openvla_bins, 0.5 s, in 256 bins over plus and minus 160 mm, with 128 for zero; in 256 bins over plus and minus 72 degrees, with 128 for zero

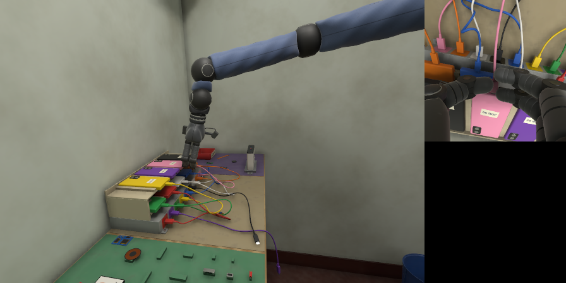R -86 92 831, -17 93 32, -12 31 -95, 1, tips 0 -14 160, 15 7 163, -15 12 162. Base. Camera 1200, -5 -97 -23

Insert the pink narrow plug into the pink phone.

128 128 128 128 128 128 33 128 107 137 128 152 135 128 147 134 128 128 128
